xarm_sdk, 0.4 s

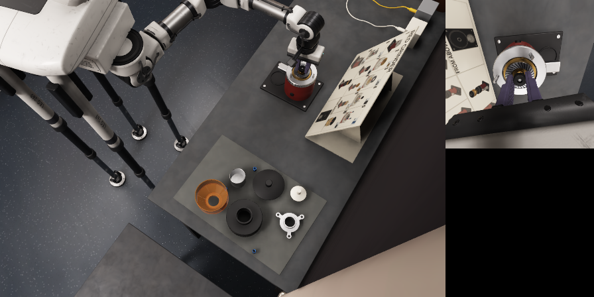R 740 261 150, 0 0 -100, -100 9 0, 22. Base. Camera 834 -534 1324, -20 33 -92, 94 34 -8
arm.set_servo_cartesian([739.7, 261.3, 150.1, 180.0, -0.1, -95.2])
arm.set_gripper_position(169)
base.move(0.0, 0.0, 0.0)

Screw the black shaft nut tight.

arm.set_servo_cartesian([740.0, 261.1, 150.1, 180.2, 0.1, -118.1])
arm.set_gripper_position(0)
base.move(-0.1, -0.1, 0.0)
